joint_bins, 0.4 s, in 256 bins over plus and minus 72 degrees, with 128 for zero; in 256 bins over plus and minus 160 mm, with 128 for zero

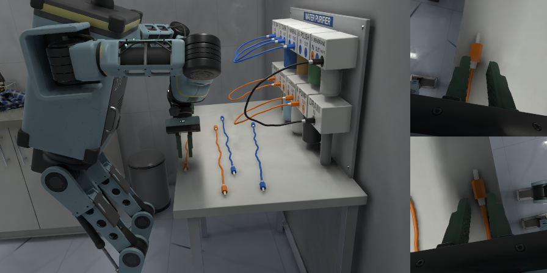R joints 111 8 -122 118 -95 88 21, 301 -116 42, 1 -48 -88, -100 -1 -1, 22. L joints 105 53 -121 135 -120 97 -1, 298 320 45, 0 47 -88, 100 1 0, 22. Torso joints 454. Base. Camera 391 -1135 529, -2 92 -39, 100 -1 -7

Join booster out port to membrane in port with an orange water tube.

124 130 123 127 121 125 127 51 123 130 125 124 120 123 127 51 128 128 128 128
